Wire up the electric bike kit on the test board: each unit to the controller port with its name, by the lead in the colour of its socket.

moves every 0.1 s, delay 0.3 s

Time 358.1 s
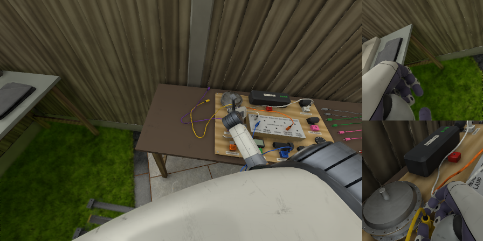C555 R578658381486567573599503516000t516538605i519557609m507545563r490543556l478542550e581630262 L361585267500600500537500407010t517471607i518435608m506457574r490460566l479460559e380585179 E478555

hold
R502507498498493500500
R503507499498485500500
R503507499499480501500
R503506498499481501500
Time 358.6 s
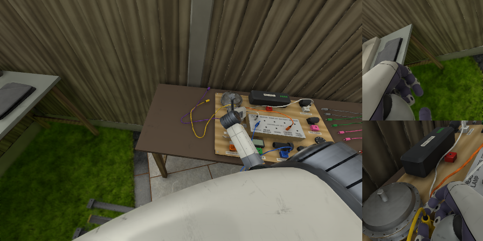C555 R578658381488566574599503513000t516538605i519557609m507545563r490543556l478542550e579631262 L361585267500600500537500407010t517471607i518435608m506457574r490460566l479460559e380585179 E478555

R502506498499492500500
R502506498499504500500e496502500
R501507498499512500500
R501507498499514500500
R501507497499514500500
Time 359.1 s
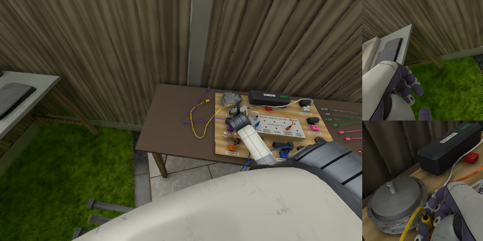C555 R577658382470567568593503537000t517538605i519557608m507545563r490543556l478542550e591626260 L361585267500600500537500407010t517471607i518435608m506457574r490460566l479460559e379585179 E478555

R501507497499514501500
R501507497499510501500
hold
hold
hold
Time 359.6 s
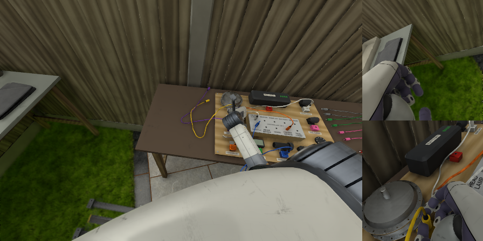C555 R578658382485566573598503517000t517538605i519557608m507545563r490543556l478542550e581630262 L361585267500600500537500407010t517471607i518435608m506457574r490460566l479460559e379585179 E478555

R502504498t505524483i506474479m500500501r500500501l500500501
R502502498t503513493i503485490m499499505r500499504
R502501497t501499500i500500498m499499509r500498508l501498504
R502501496t501494502i499506500m499501507r500499505l501498505
R502499496t501494502i499506500m500500503
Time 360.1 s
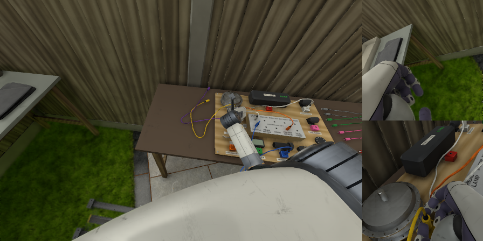C555 R578658382488567573599504513000t517538605i519557608m507545563r490543556l478542551e579631263 L361585267500600500537500407010t517471607i518435608m506457574r490460566l479460559e379585179 E478555

R502497497t500494502i499505500m500500503r500500502
R501496499t500498500i500501499m500500504l500500502
Ri500499500m500500504r500500502
Rt500501499m500500504r500500502l500500502
hold
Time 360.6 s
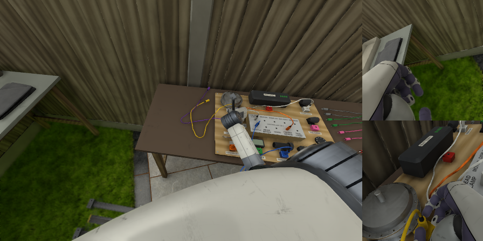C555 R578658380488567573599504513009t518530607i518564608m506544572r490541563l478540556e579631261 L361585267500600500537500407010t517471607i518435608m506457574r490460566l479460559e379585179 E478555

Rm500500501r500499501l501500502
Rt500504500i501495500m500500498
hold
Rt500504500i501495499
Rt500498500i500497500
Rt501509495i502489494m500500498r500500499l500500499
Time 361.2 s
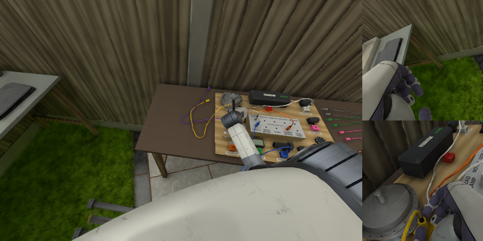C555 R579657380488567573599504513004t518533606i518560608m506543575r490540566l479539560e579631261 L361585267500600500537500407010t517471607i518435608m506457574r490460566l479460559e379585179 E478555

R500500500t502521487i504480486m500500497r500500497l500500497
Rt504529480i506474478m500500497
Rt504527481i505474479m500500497r500500497l501500497
R500500500t503524484i505476482m500500497r500500497
Rt503520487i505479485m500500497l501501498
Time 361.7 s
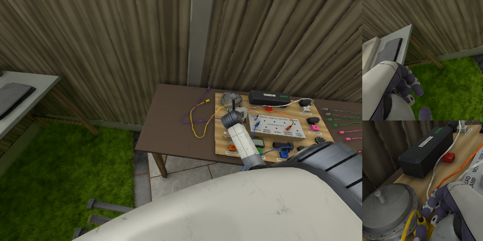C555 R579657380488567573599504513001t518534606i519558609m506543572r490540564l479540558e579631261 L361585267500600500537500407010t517471607i518435608m506457574r490460566l479460559e379585179 E478555

Rt502516490i503482488m500500497r500500497l500500498
Rt502515492i503483490m500500497l500500498
Rm500500497r500501497l500500498
Rm500500497l500501498
Rt502515491r500501498l500501498
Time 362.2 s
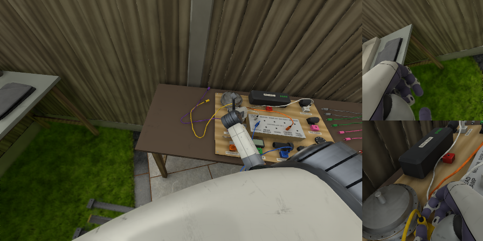C555 R579657380488567573599504513001t518535607i519558609m506543567r490540560l479540554e579631261 L361585267500600500537500407010t517471607i518435608m506457574r490460566l479460559e379585179 E478555

Rm500501498r500501498
hold
R500501500500499500500
R500500501500492499500m500501500r499502500l500501500e517495497
R501500501500485499500t502517490i503482488
R501501501500480499500r500501499
R501501501500481500500t502515491i503483489
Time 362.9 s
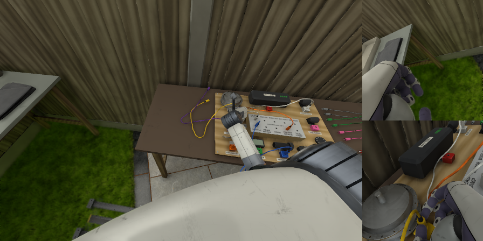C555 R579657380488567573599504513001t518535607i519558610m506544563r490541556l478541551e579631261 L361585267500600500537500407010t517471607i518435608m506457574r490460566l479460559e379585179 E478555

R499504500500492499500t502517490i504482488
R498506500500504499500t503520488i505480486
R497508499500511499500t502523485i505477483
R498509499500514500500t503525483i506475480e473511504
R498509499499515500500t503527480i506473477
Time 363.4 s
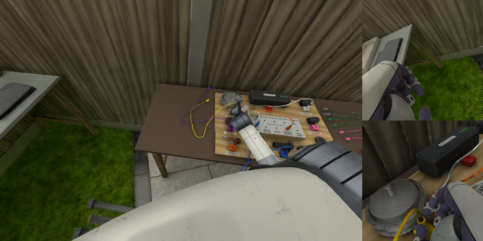C555 R578657381471567568593502537002t518535607i518558609m506545563r490543555l478542551e592626259 L361584267500600500537500407010t517471607i518435608m506457574r490460566l479460559e379585179 E478555

R498509499499514500500t504530478i507471475
R498509500499510500500
hold
Ri507470474
hold
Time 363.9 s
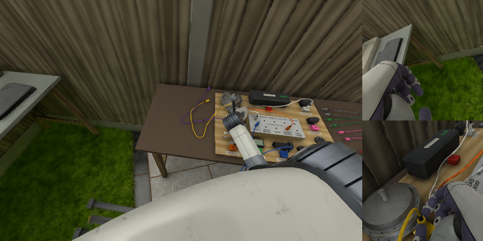C555 R579658381487567573599501517001t519535606i519558609m506545563r490543555l478542551e580631261 L361585267500600500537500407010t517471607i518435608m506457574r490460566l479460559e379585180 E478555

hold
R499508499499493498500
R499508499500485496500
R500508499500480496500
R500508499500481498500e534485492
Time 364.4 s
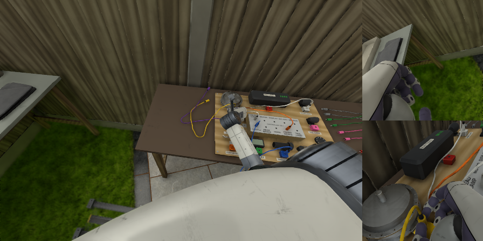C555 R578658381490567574599501513001t519537606i519560609m506545563r490543555l478542551e578631262 L361585267500600500537500407010t517471607i518435608m506457574r490460566l479460559e379585180 E478555

R500509499500492497500
R498511499501504496500
R497512499500512497500
R497512500499514499500
R497509500499515500500
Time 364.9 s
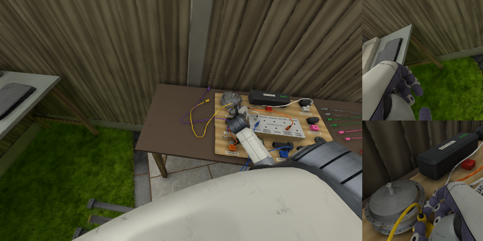C555 R578658381476567570593494537000t522538606i518560608m506545563r490543555l478542551e590626258 L361585267500600500537501407010t517471607i518435608m506457574r490460566l479460559e379585180 E478555

R497509499499514500500
R498509499500510500500
hold
hold
hold
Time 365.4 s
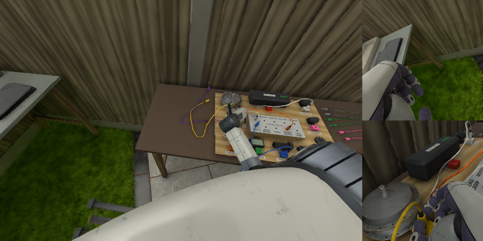C555 R578659381493567574598491518000t523538606i518560608m506545563r490543555l478542551e577632260 L361585267500600500537500407010t517471607i518435608m506457574r490460566l479460559e379585180 E478555

R499506500t500524480i507470478
R499503500t499521484i506473482m500500499l500500499
R500500500500502500500t498517487i505476485r499501499
R500499500t497513491i504480489e500500501
R499499500t497510493i503483492
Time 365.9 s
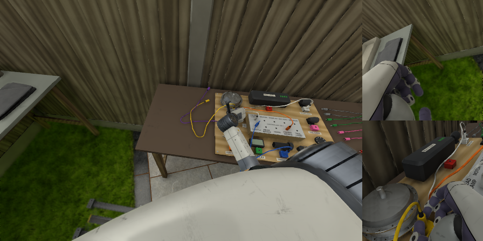C555 R578659381495567574599491515000t522538606i518560608m506545563r490543555l478542551e575632261 L361585267500600500537500407010t517471607i518435608m506457574r490460566l479460559e379585180 E478555

Rt497509494i503486493
Rt497509494i502487493r500500501
Rt498509495
Rt498508495i500489494
R499501499l501500501
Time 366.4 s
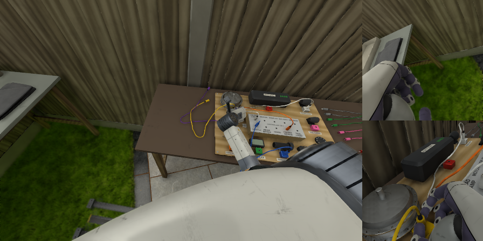C555 R578659380496568574599492514001t521536607i521558609m506545562r489544555l478542550e576632261 L361585267500600500537500407010t517471607i518435608m506457574r490460566l479460559e379585179 E478555

R499500499t499508496i502490495m500500501
R499498499
Rt499507496
R499498500
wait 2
Rt500504498i500495497
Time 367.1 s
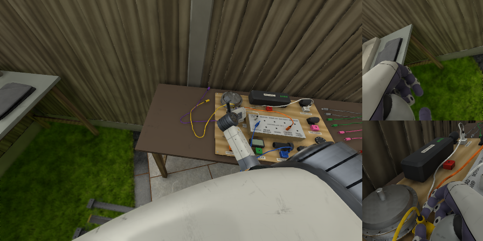C555 R578659380496568574599492513002t519535607i519558610m506545563r490543556l478542551e576632261 L361585267500600500537500407010t517471607i518435608m506457574r490460566l479460559e379585179 E478555

Rt501500500i500499500
Rt500498500i500502500
Rt500496500i500504499
Rt500495501i500504499
Rt500498500
Ri500503500m500499503r500498502l500499502
Rt499501499i499501499m500500506r500499503l501498503
R500500500i499500499m500500506r500498506l501498506
R499499500i499499499m500500506r500500504l500500504
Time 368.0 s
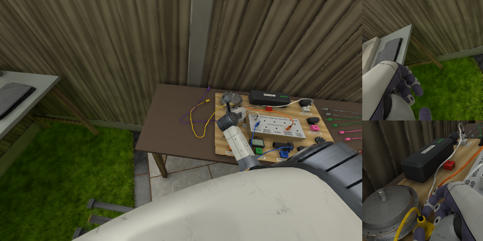C555 R578658380496567574599491513009t519530607i519563609m506545563r490543556l478542551e576632261 L361585267500600500537500407010t517471607i518435608m506457574r490460566l479460559e379585179 E478555

R499495495m500499505r500500504l500500502
R500488486m500499504r500500502l500500502
R501480479499498500500m500500502r500500502
R501474478497495499500m500500501r500500502e519494483
R500474485495490498500m500500501l501500501
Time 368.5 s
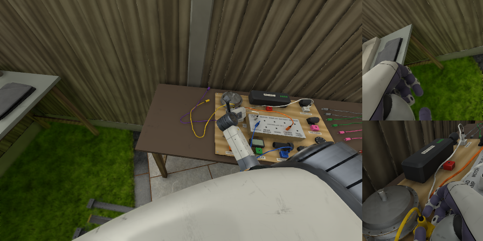C555 R578657380496567574599491513008t518531606i518564608m506544572r490542562l478540557e575632260 L361585267500600500537500407010t517471607i518435608m506457574r490460566l479460559e379585179 E478555

R499478496493486497500r500499501
R498483504491483497500
R497486508491482497500r500499501l500499501
R496488510491482496500e535482517
R496489511491482496500
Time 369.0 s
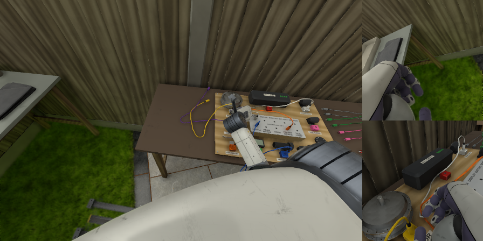C555 R578647372489572569596490525007t518531606i518564608m506543574r490541565l479540559e584629255 L361585267500600500537500407010t517471607i518435608m506457574r490460566l479460559e379585179 E478555

R496489513491482495500
R495491514492482494500
R494492516493482493500
R494493516493482493500
R494493517493482493500e522475527
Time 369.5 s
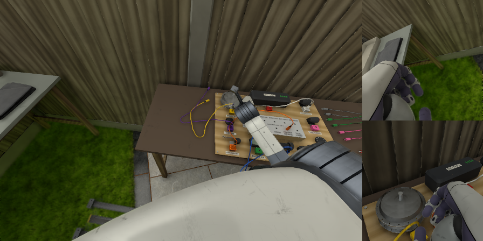C555 R575641376476582551583490555007t518531606i518564608m506543574r490540566l478539560e600620263 L361585267500600500537500407010t517471607i518435608m506457574r490460566l479460559e379585179 E478555

R493494517494482493500e519474528
R493495519495481492500
R492495519495482492500
R492495519495482491500
R492495519495482491500
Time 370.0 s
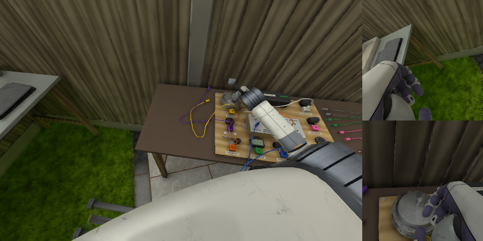C555 R572638383474591533561489578007t518531606i518564608m506543574r490540566l478539560e611609276 L361585267500600500537500407010t517471607i518435608m506457574r490460566l479460559e379585179 E478555

R492496519495482491500
R492497519495482491500
R491498520496482491500
R491498520497482491500
R491499520498482491500
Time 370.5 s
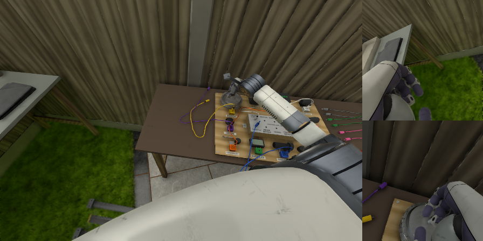C555 R568636392480596517533490594007t518531606i518564608m506543574r490540566l478539560e614599289 L361585267500600500537500407010t517471607i518435608m506457574r490460566l479460559e379585179 E478555

R491499520499482490500
R490500520500482490500
R490501519501482490500
R491503519501482491500
R491503520502482491500
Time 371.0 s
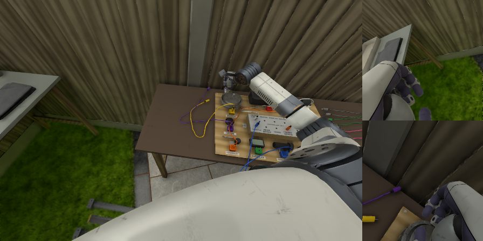C555 R565635402492599508501492600007t518531606i518564608m506543574r490540566l478539560e610595301 L361585267500600500537500407010t517471607i518435608m506457574r490460566l479460559e379585179 E478555

R491504520503482490500
R490504519503482490500
R491505519503482490500
R491505520504482491500
R491506519504482491500
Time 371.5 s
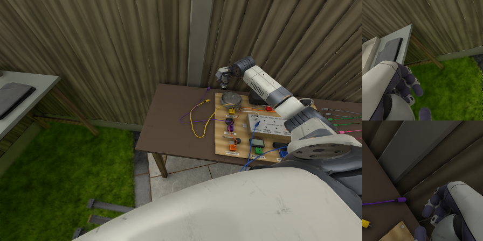C555 R560636411506599510469493595007t518531606i518564608m506543574r490540566l478539560e603593310 L361585267500600500537500407010t517471607i518435608m506457574r490460566l479460559e379585179 E478555

R491506519505482491500
R492508518505482491500
R492511518505482491500
R492513518505482491500
R491517517506482492500
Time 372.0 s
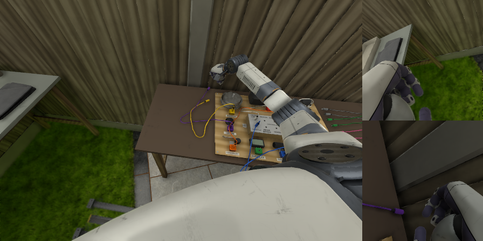C555 R557639421518596519441495580007t518531606i518564608m506543574r490540566l478539560e595592318 L361585267500600500537500407010t517471607i518435608m506457574r490460566l479460559e379585179 E478555

R492521516507482493500
R493525514507482494500
R495524512507484494500
R496520509506488495500
R498514507504492497500
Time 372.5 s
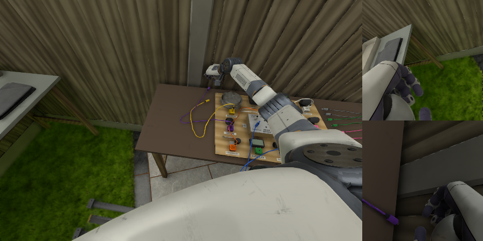C555 R553646431523591535419498558007t518531606i518564608m506543574r490540566l478539560e584592324 L361585267500600500537500407010t517471607i518435608m506457574r490460566l479460559e379585179 E478555

Rl500501501
hold
hold
R501507504501501498500t500498500i500501500
R502511504504503496500l499501502
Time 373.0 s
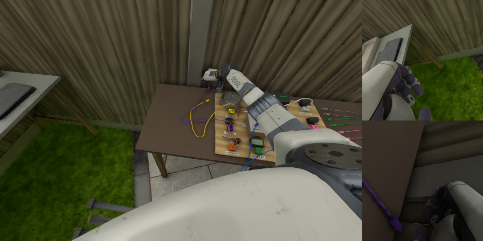C555 R551654435521586547409499542007t518531606i518564608m506543574r490540566l479538559e577594327 L361585267500600500537501407010t517471607i518435608m506457574r490460566l479460559e379585180 E478555

R502518504507504494500
R502520504510505492500l499501502
R502521503512505492500
R501521502512505492500
R500519501510504494500
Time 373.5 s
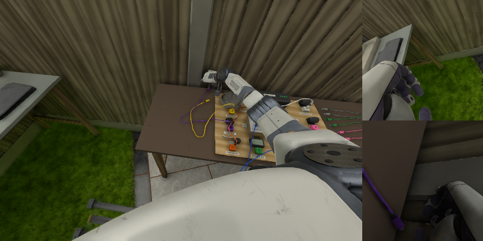C555 R551657436526581553410499544010t518529606i518564608m506543574r490540566l479539559e577597325 L361585267500600500537500407010t517471607i518435608m506457574r490460566l479460559e379585180 E478555

R499517500508503495500l501500499
R500517500
R500515499502500499500
R501508501
Ri500501500
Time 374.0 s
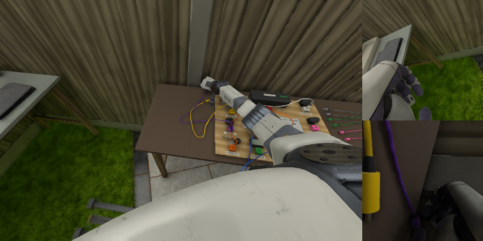C555 R552666437539566564414501551010t518529606i518564608m506543574r490540566l478540561e573603321 L361585267500600500537500407010t517471607i518435608m506457574r490460566l479460559e379585179 E478555

Rl500499500
R501507499499500499500
hold
Ri500501501
hold
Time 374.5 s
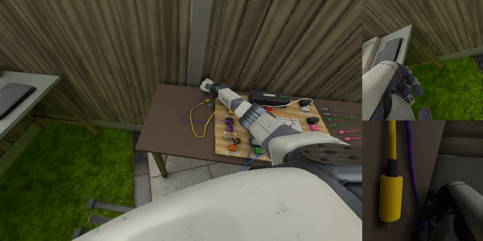C555 R552668438539564566414500551009t517530606i518564607m506543574r490540566l479539560e571603322 L361585267500600500537501407010t517471607i518435608m506457574r490460566l479460559e379585180 E478555

Rt501499502
R501508499i500501502
hold
Rt502499502
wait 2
Rt501504500i500496501
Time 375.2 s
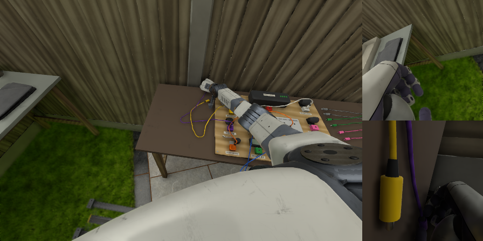C555 R552668438539564566414500551009t517530606i518564607m506543574r490540566l479539560e571603323 L361585267500600500537501407010t517471607i518435608m506457574r490460566l479460559e379585180 E478555

Rt501505500
Ri500496501
Ri501495500
hold
Rt501498500i501495500
Rt501497500
hold
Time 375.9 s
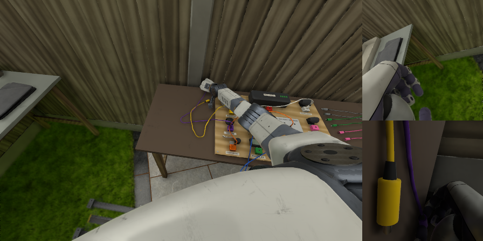C555 R552668438539564566414500551003t517534606i518561608m506543574r490540566l479539560e571603323 L361585267500600500537500407010t517471607i518435608m506457574r490460566l479460559e380585180 E478555

R504509497i500495500
Rt501505498i501495498l500500499
Rt502517492i503485491m500500497r500500497l501500498
Rt504526484i506477483l501500497
R503507497t504527482i506475480m500500497r500500497
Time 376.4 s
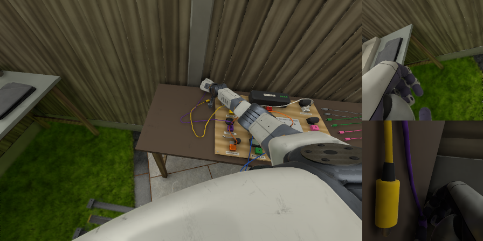C555 R551668438539564566414500551004t517532606i518559608m506543574r490540566l479539560e571603323 L361585267500600500537500407010t517471607i518435608m506457574r490460566l479460559e380585180 E478555

R503504497i506474480m500500497r500500497l501500497
R503499498m500500497r500500497
R503493499t504526481i507473479m500500497r500500497l501501498
R502486499t504526480i507473478m500500497r500500497l500500498
R500480500t503523483i506476481m500500497l500500498
